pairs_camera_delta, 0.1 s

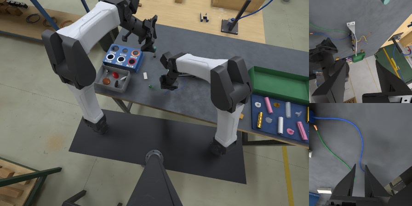R 114 -97 730, -17 37 91, 13 93 -35, 23. L -4 -305 593, 80 15 59, 12 -99 9, 75. Camera 680, 0 -36 -93

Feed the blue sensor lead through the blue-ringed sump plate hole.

R: position x=+0 y=+2 z=+6 grip=-1 | L: position x=+0 y=+0 z=+0 rotation rx=+0.0 ry=+0.0 rz=+0.1
